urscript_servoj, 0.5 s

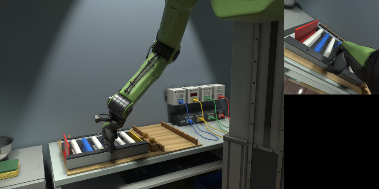R joints -37 39 92 -73 128, 134 -508 64, 0 -3 -100, -31 -95 3, 24, tips 14 26 124, 23 65 126, 7 64 125, -10 43 56. Torso joints 925. Base. Camera 619 252 437, -65 -74 -18, -75 66 -3
servoj([-0.6494, 0.6848, 1.6027, -1.2726, 2.2274])
rq_move(192)
set_thumb([0.014, 0.026, 0.124])
set_index([0.023, 0.065, 0.126])
set_middle([0.007, 0.064, 0.125])
set_ring([-0.010, 0.043, 0.056])
set_torso([0.925])
set_base([0.000, 0.000, 0.0000])

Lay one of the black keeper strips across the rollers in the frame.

servoj([-0.7105, 0.7430, 1.7280, -1.3751, 2.2802])
rq_move(184)
set_thumb([0.015, 0.027, 0.124])
set_index([0.023, 0.068, 0.126])
set_middle([0.007, 0.068, 0.125])
set_ring([-0.010, 0.041, 0.061])
set_base([0.000, 0.000, -0.0002])
